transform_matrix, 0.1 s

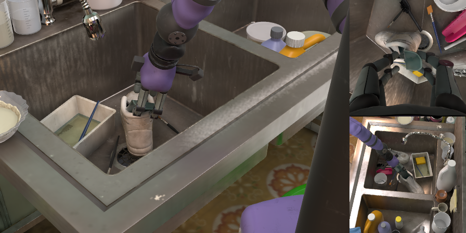R 564 336 164, 32 27 -91, -94 1 -33, 38, tips 19 -26 147, 18 28 147, -18 28 147, -18 -28 146. Camera -308 277 796, 79 -1 -61, 0 -100 0
matrix: 0.083 -0.942 0.324 0.564 -0.963 0.008 0.270 0.336 -0.257 -0.334 -0.907 0.164; gripper: 0.038; thumb: 0.019 -0.026 0.147; index: 0.018 0.028 0.147; middle: -0.018 0.028 0.147; ring: -0.018 -0.028 0.146

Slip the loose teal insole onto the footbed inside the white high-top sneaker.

matrix: 0.084 -0.942 0.324 0.564 -0.963 0.007 0.270 0.336 -0.257 -0.334 -0.907 0.164; gripper: 0.028; thumb: 0.019 -0.020 0.147; index: 0.018 0.023 0.147; middle: -0.018 0.023 0.147; ring: -0.018 -0.023 0.146
